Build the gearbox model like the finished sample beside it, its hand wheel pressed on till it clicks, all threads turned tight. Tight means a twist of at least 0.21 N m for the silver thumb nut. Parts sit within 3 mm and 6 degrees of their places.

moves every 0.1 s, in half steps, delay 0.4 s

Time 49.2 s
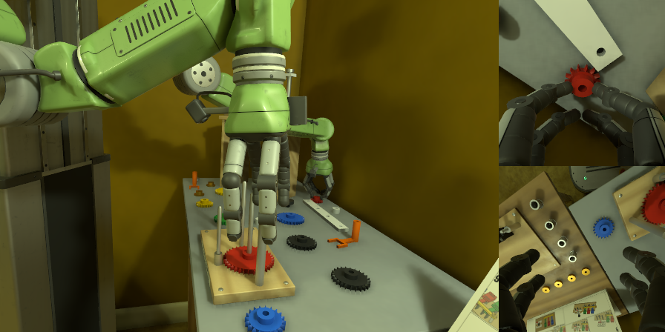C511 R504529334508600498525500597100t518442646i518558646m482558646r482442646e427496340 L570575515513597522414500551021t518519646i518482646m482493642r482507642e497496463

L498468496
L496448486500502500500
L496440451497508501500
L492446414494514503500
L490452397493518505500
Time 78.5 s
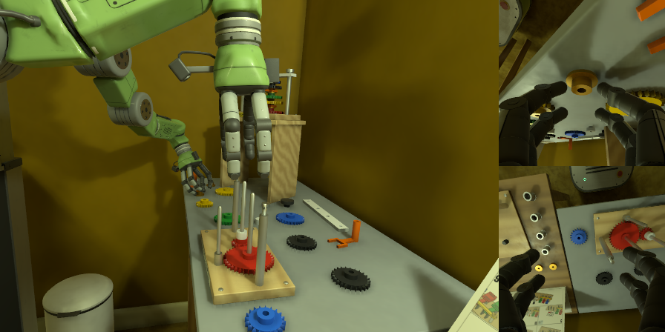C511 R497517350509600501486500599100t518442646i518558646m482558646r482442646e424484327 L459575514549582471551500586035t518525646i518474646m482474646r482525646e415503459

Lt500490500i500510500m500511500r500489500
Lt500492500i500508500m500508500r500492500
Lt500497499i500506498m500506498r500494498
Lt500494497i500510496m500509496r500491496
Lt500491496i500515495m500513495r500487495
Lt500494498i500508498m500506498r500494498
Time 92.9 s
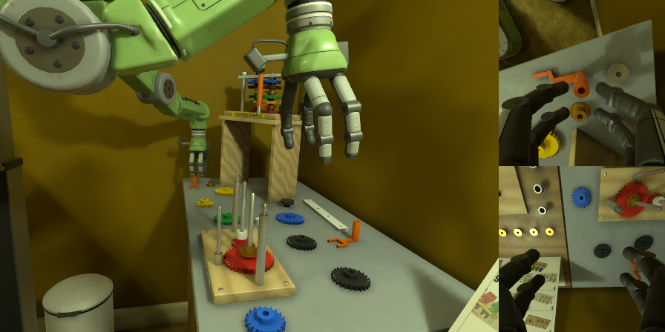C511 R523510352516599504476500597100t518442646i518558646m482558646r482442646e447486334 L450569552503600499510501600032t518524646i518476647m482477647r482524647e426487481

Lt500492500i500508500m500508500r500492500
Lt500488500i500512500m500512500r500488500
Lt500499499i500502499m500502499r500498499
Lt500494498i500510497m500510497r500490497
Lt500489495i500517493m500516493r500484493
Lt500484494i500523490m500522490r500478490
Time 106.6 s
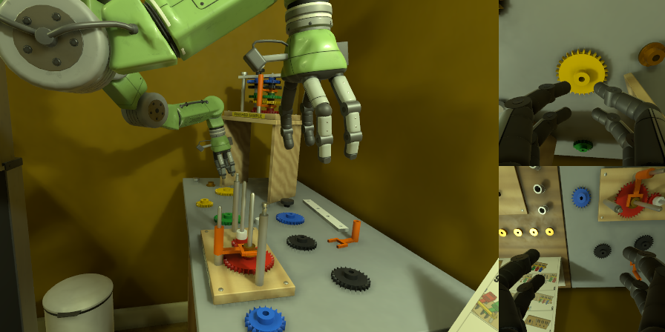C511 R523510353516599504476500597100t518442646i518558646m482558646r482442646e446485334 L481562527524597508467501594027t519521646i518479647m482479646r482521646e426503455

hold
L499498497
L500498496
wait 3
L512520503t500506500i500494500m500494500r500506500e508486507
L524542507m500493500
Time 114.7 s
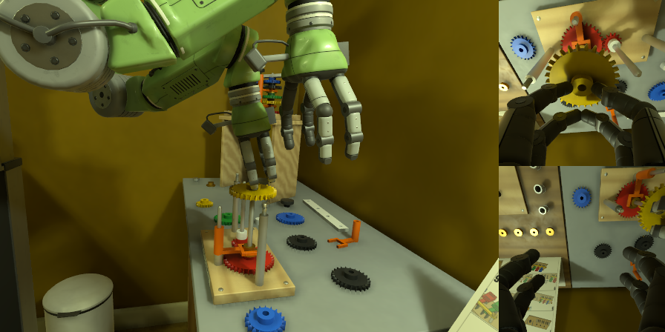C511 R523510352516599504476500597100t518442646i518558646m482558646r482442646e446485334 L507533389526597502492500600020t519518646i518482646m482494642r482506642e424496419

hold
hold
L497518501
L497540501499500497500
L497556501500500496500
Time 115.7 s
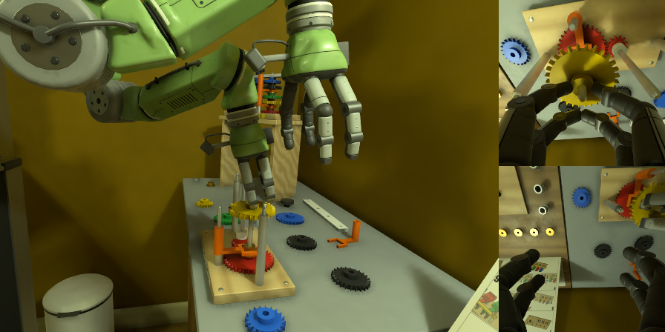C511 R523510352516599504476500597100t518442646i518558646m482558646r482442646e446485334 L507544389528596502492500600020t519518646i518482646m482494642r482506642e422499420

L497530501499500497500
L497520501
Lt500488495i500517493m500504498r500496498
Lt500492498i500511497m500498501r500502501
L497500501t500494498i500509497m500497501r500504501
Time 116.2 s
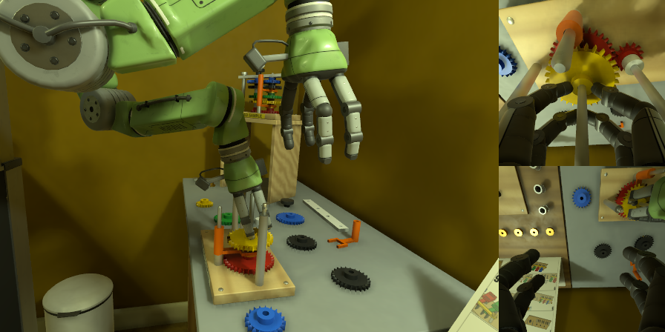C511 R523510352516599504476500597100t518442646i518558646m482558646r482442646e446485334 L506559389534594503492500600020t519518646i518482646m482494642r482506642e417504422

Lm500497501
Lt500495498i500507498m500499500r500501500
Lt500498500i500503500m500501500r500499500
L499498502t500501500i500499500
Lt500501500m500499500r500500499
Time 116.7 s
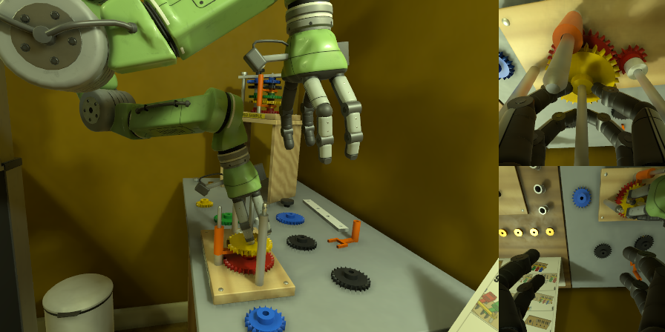C511 R523510352516599504476500597100t518442646i518558646m482558646r482442646e446485334 L506560389534594503492500600021t519518647i518481646m482492643r482508643e417504423

L498492499t500502500i500498500m500498500r500502500
L498466499t500502500i500498500m500497500r500503500
L498436499t500505500i500495500m500492501r500508502
L497410501m500488502r500513502
L498396503500498500500m500488503r500513503
L506394522500482500500m500491502
L512406544502462501500r500505502
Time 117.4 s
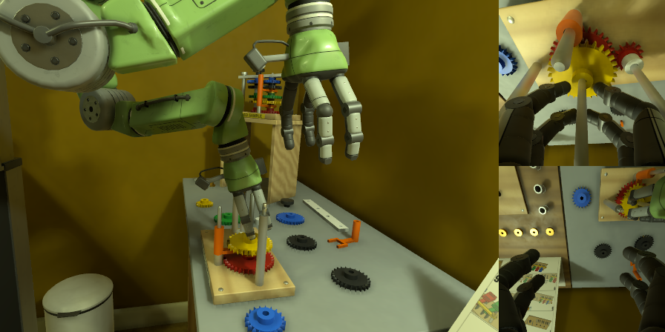C511 R523510352516599504476500597100t518442646i518558646m482558646r482442646e446485334 L506555389534594503492500600027t519521647i518478647m482489643r482510643e417504423

L519436567502444501500r500503501
L522466582500430500500m500498501e531484495
L522486589501426498500r500501500
L520498590503424499500
L517504586503424499500
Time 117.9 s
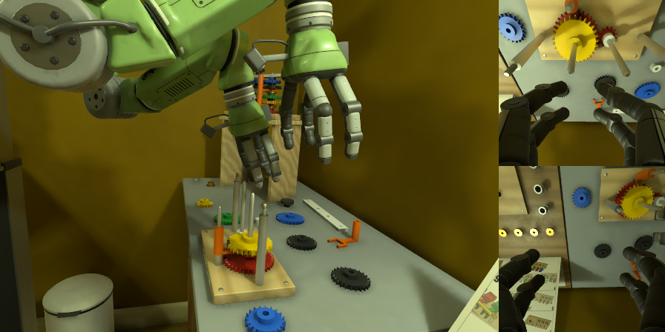C511 R523510352516599504476500597100t518442646i518558646m482558646r482442646e446485334 L508530395533594509474500596035t519525647i518474647m482476646r482524647e421497421

L516508585503424499500
L511512585501426498500
L502514584501426498500
L494516582500424500500
L486518580500424500500
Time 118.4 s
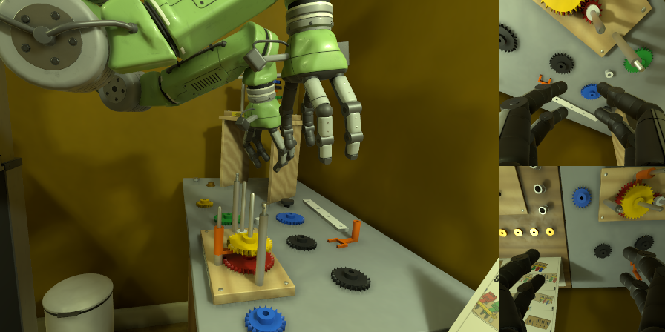C511 R523510352516599504476500597100t518442646i518558646m482558646r482442646e446485334 L514529419520594529418500557035t519525647i518474647m482474647r482525647e429492421

L477522577500426500500
Re502498501 L468522576501426498500e516492525
L460524574499426497500e508492526
L452528571498424499500e502494529
L444528569498424496500
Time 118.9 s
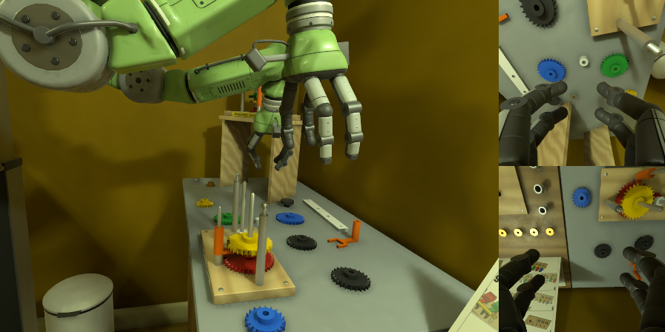C511 R523510352516599504476500597100t518442646i518558646m482558646r482442646e446485334 L512533442496594534401499490035t519525647i518474647m482474647r482525647e438487424

L438530568498426496500
L430532566499426497500
L424534564499426497500
L420538562500426496500
L420540562500426496500
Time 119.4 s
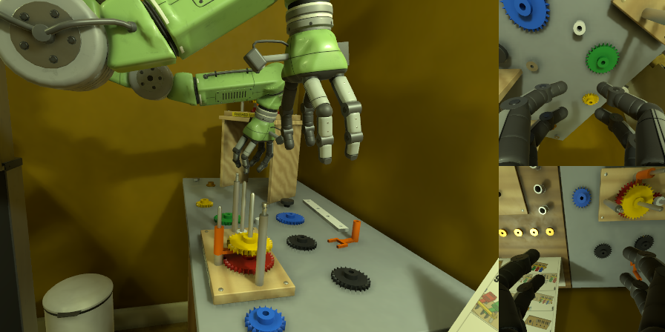C511 R523510352516599504476500597100t518442646i518558646m482558646r482442646e446484334 L498542463475595520436500423035t519525647i518474647m482474647r482525647e438485433

L422542559500430496500
L428540553500436496500
L438538543502448497500
L451534532503460499500e483518509
L467528518503476499500
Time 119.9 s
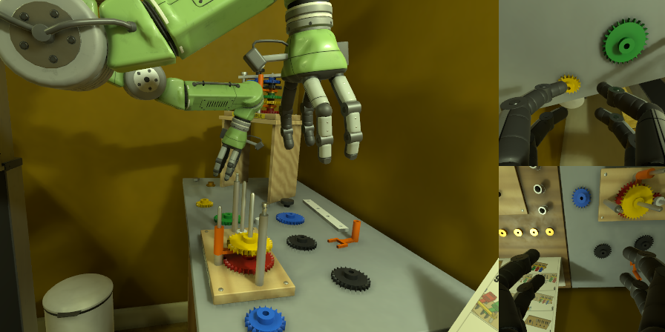C511 R523510352516599504476500597100t518442646i518558646m482558646r482442646e446484334 L479551478472596501494499400035t519525647i518474647m482474647r482525647e431485438

L482520508501488498500
L490510501
L497504498502498501500
L499500497
hold
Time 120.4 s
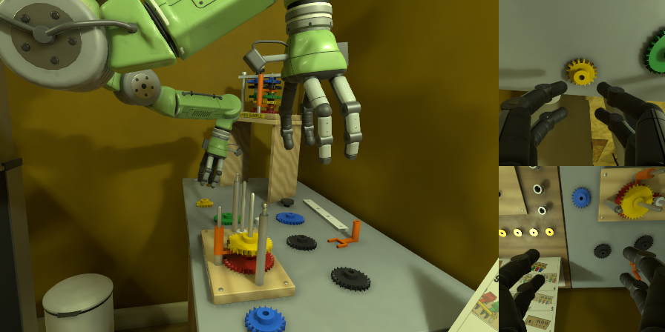C511 R523510352516599504476500597100t518442646i518558646m482558646r482442646e446485334 L466561487475597491532500405035t519525647i518474647m482474647r482525647e426489441

hold
hold
L485520494t500502500i500498500m500498500r500502500
L474542489
L475550490
L485542494
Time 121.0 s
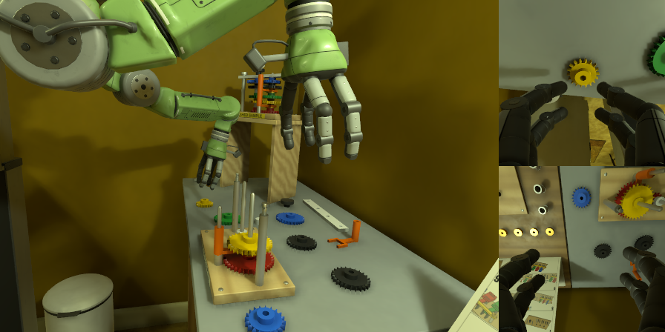C511 R523510352516599504476500597100t518442646i518558646m482558646r482442646e446485334 L466562487475596491534500406035t519525647i518474647m482474647r482525647e425489441

L493534496
L497522498
L498510499
L498502499
hold
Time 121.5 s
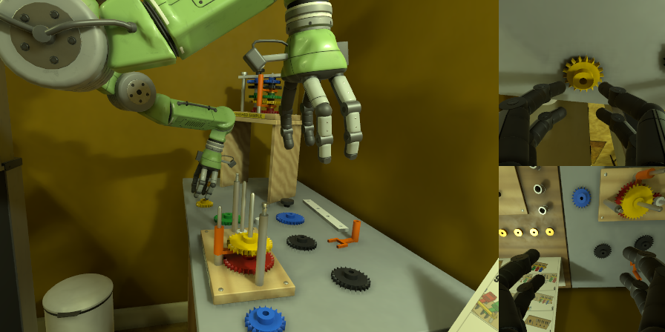C511 R523510352516599504476500597100t518442646i518558646m482558646r482442646e446485334 L462572485475596491534500406039t519527647i518473647m482472647r482527647e423493439

hold
hold
hold
L499500497
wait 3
Lt500499500i500506500m500507500r500494500
Li500512500m500512500r500488500
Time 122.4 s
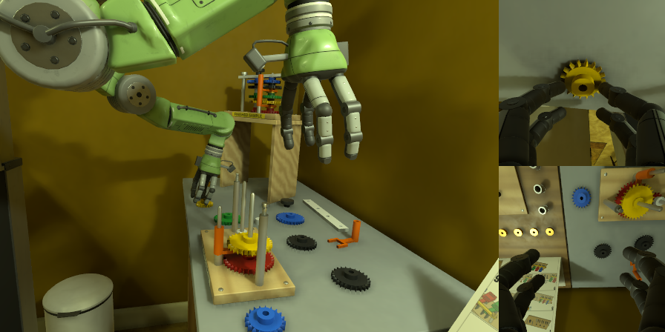C511 R523510352516599504476500597100t518442646i518558646m482558646r482442646e446485334 L462575485475596491533500406039t519527647i518472647m482472647r482527647e423494439

Lt500495499i500505499m500505499r500495499
Lt500488497i500511496m500510496r500489496
Lt500487497i500511496m500510496r500490496
Lt500488497i500513495m500511496r500490496
Lt500490497i500513495m500508497r500492497
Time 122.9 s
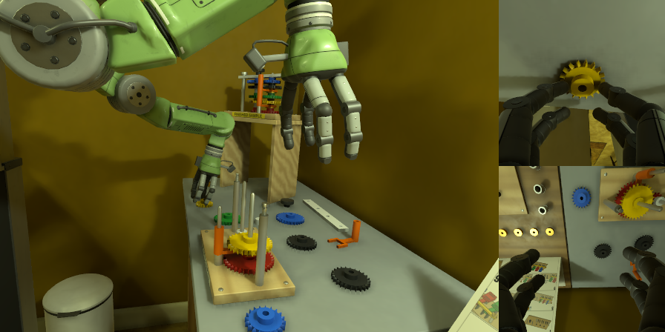C511 R523510352516599504476500597100t518442646i518558646m482558646r482442646e446485334 L462575485475596491533500406030t519526647i518480647m482481647r482519647e423494439

Lt500489497i500515495m500507498r500493498
Lt500488496i500516494m500506498r500494498
Lt500487496i500518494m500506498r500494498
L498494499t500486495i500520493m500507497r500493497
L499488497498502499500
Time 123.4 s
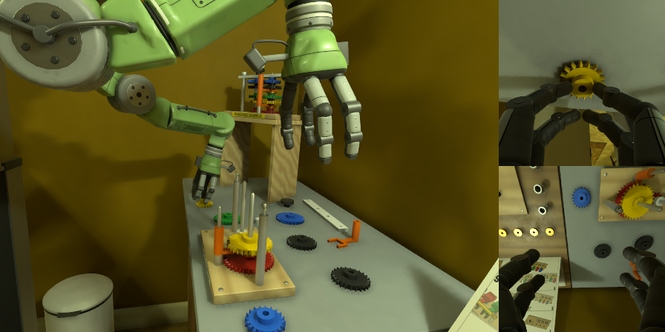C511 R523510352516599504476500597100t518442646i518558646m482558646r482442646e446485334 L462575485475596491533500406021t519519646i518481645m482493642r482507642e423494439

L506472494500510500500
L516452488499520502500
L537438475499542506500
L554432462499562509500
L564434456499570509500
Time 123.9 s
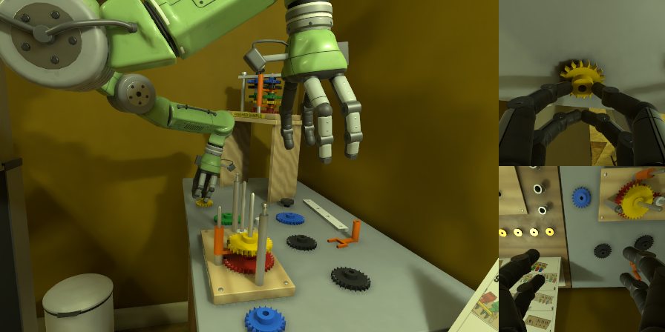C511 R523510352516599504476500597100t518442646i518558646m482558646r482442646e446485334 L462573485475596491532500405021t519518646i518482646m482494642r482506642e423494439

L565438455499572509500
L565440455501572510500
L565442455503572511500
L564444454504572509500
L563444451503572506500
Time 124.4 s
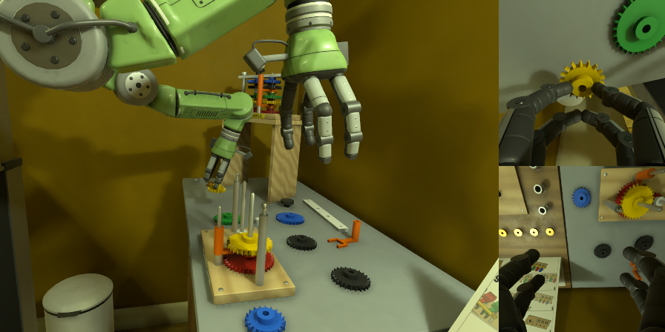C511 R523510352516599504476500597100t518442646i518558646m482558646r482442646e446485334 L474557477468595506484500401021t519518646i518482646m482494642r482506642e427489437

L558448448504572505500
L553450445505572503500
L547454439503572502500
L541458436502572501500
L532462433500572500500
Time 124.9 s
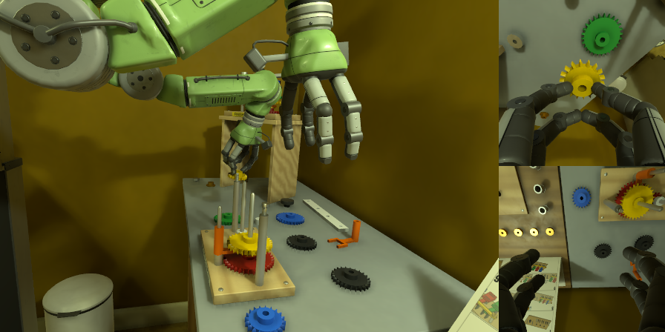C511 R523510352516599504476500597100t518442646i518558646m482558646r482442646e446485334 L494540464475591533420500440021t519518646i518482646m482494642r482506642e434485430

L524468431496572500500
L513474425493572500500
L503478419492572502500
L493484413491572504500
L485490410487572506500
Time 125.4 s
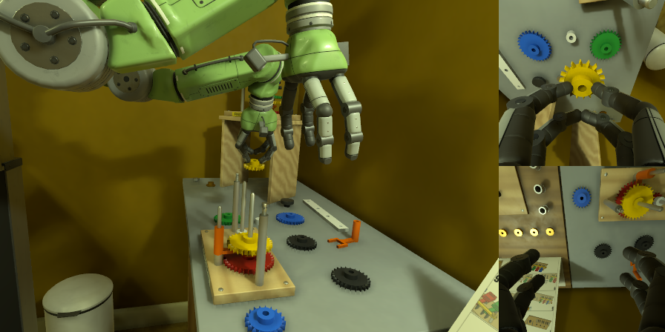C511 R523510352516599504476500597100t518442646i518558646m482558646r482442646e446485334 L505530448499590543400500497021t519518646i518482646m482494642r482506642e431487426

L480496410486568508500
L482500416488562509500
L484506428491552508500
L486510444493542508500
L490512462496528507500
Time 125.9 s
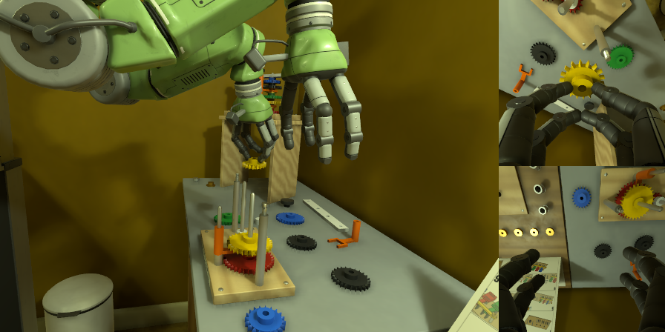C511 R523510352516599504476500597100t518442646i518558646m482558646r482442646e446485334 L505525425521594528420500560021t519518646i518482646m482494642r482506642e421489424

L492514477498516503500
L494510490497508501500
hold
hold
hold
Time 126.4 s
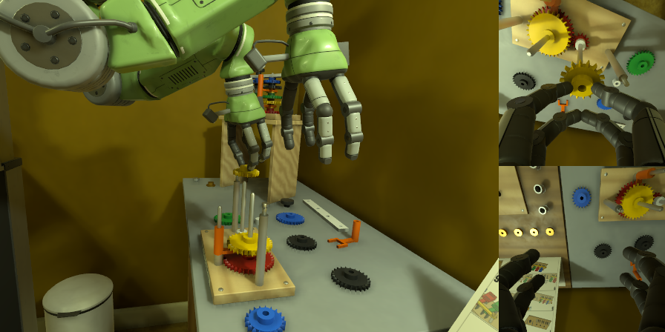C511 R523510352516599504476500597100t518442646i518558646m482558646r482442646e446485334 L502528408523596514450499587021t519518646i518482646m482494642r482506642e418490424

hold
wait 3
L499502502500506500500
L500506500500516500500
L499508497500518500500
L497510498
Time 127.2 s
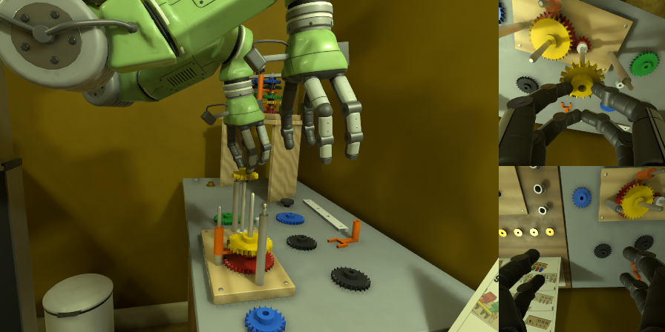C511 R523510352516599504476500597100t518442646i518558646m482558646r482442646e446485334 L502529408523597513451500587021t519518646i518482646m482494642r482506642e417490424

L498510499
L497508501
L497508501
L498510499
L498508499
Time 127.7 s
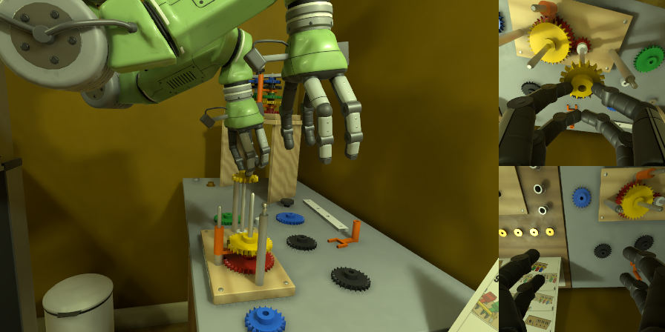C511 R523510352516599504476500597100t518442646i518558646m482558646r482442646e446485334 L502531408524597510460500592021t519518646i518482646m482494642r482506642e417492424

hold
hold
L497522501502500497500
L496550500504500493500i500518493m500505498r500495498
L494568499506500485500t500487496i500517494m500504499r500496499
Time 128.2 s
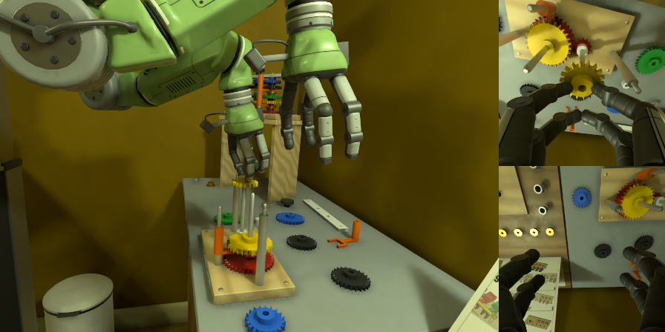C511 R523510352516599504476500597100t518442646i518558646m482558646r482442646e446485334 L502533407524597510460500591021t519518646i518482646m482494642r482506642e416492424

L494572499509500477500t500488496
L492570498511500474500i500516495m500503499r500497499
L494562499510500475500
L496548500508502482500t500489496
L496534500504502489500
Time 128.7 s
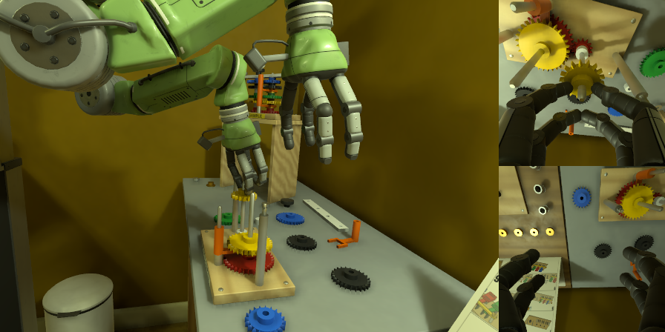C511 R523510352516599504476500597100t518442646i518558646m482558646r482442646e446485334 L502543407529595513459500591021t519518646i518481646m482494642r482506642e412496425

L497524501501500494500i500516494
L497518501
L498510499
hold
hold
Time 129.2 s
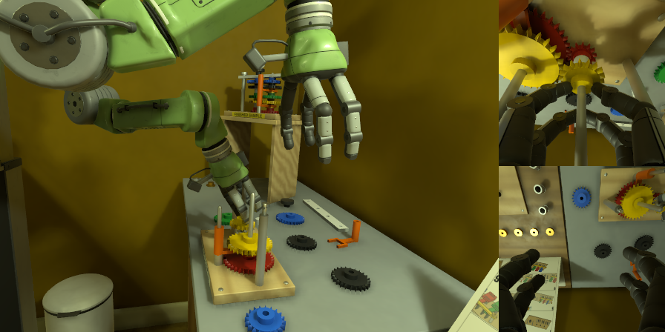C511 R523510352516599504476500597100t518442646i518558646m482558646r482442646e446485334 L501557407545587520460500592021t519518647i518481646m482493642r482506642e404502429

Lt500492497i500512496m500502499r500498499
Lt500497499i500504499m500501500r500499500
L499498502t500501500i500499500m500499500r500501500
L499492502t500501500i500499500m500499500r500501500
L498468499t500502500i500499500m500498500r500502500
L498438499t500503500i500498500m500497500r500503500
L497412501t500507500i500494500m500488502r500512502
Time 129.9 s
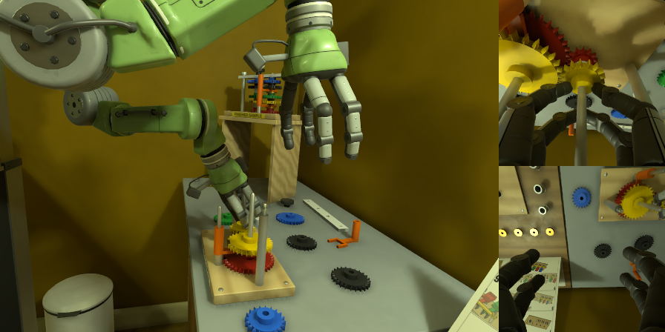C511 R523510352516599504476500597100t518442646i518558646m482558646r482442646e446485334 L501560407546587520460500592023t518519647i518480647m482493643r482507643e404502429

L501398505501498503500t500505500i500495500m500486503r500514503
L516402525497496510500i500497500m500488503r500513503
L531420550492492518500m500492502r500508502
L537466577489482524500r500505501
L527508597488468525500
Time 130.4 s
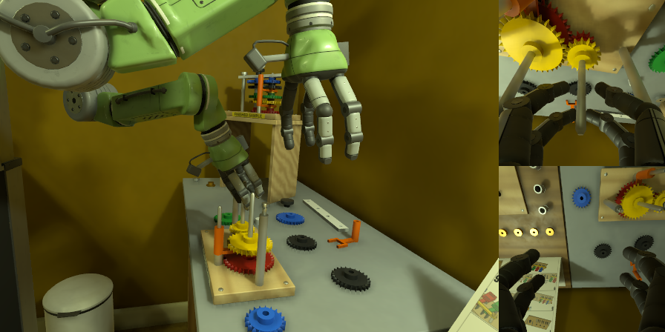C511 R523510352516599504476500597100t518442646i518558646m482558646r482442646e446485334 L501542408545587520460500591034t518525647i518475647m482483644r482516644e404499429

L498536600489452519500
L466550596491440511500m500499500
L441560586495432504500
L433562577499432502500
L438560568500438500500
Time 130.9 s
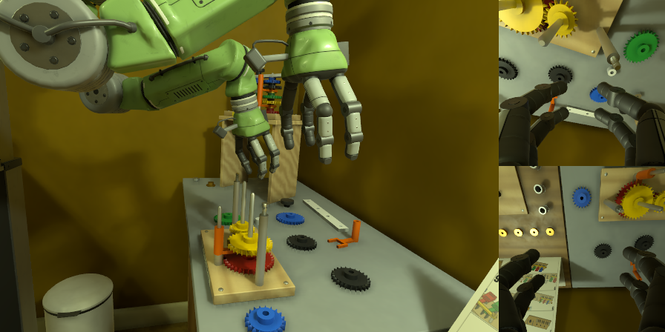C511 R523510352516599504476500597100t518442646i518558646m482558646r482442646e446485334 L507536428524595518439500580035t518526647i518474647m482476646r482525646e417494425

L446560561500444500500
L461554551502458501500
L474548538502472501500
L484536523500484500500
L492524514
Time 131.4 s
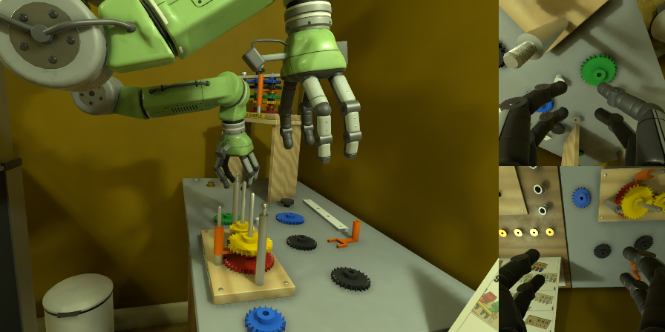C511 R522510352517599504476500597100t518442646i518558646m482558646r482442646e446485334 L491553449509597524405500532035t518526647i518474647m482475646r482525646e409496426

L497510505
hold
hold
hold
L500522512t500502500i500498500m500498500r500502500
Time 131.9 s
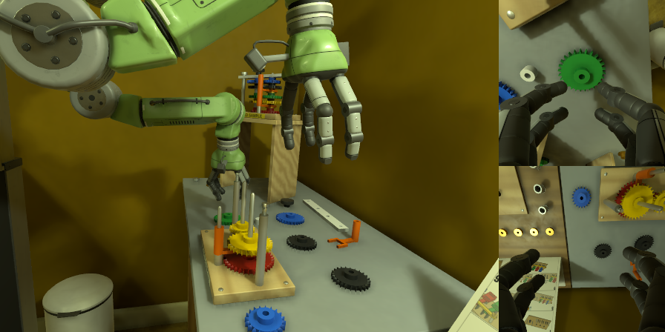C511 R523510352516599504476500597100t518442646i518558646m482558646r482442646e446485334 L488562455504597525402500519035t518526647i518474647m482475646r482525646e409498426

L503546523
L504550521
L502544513501498498500
L500534504
L497522501
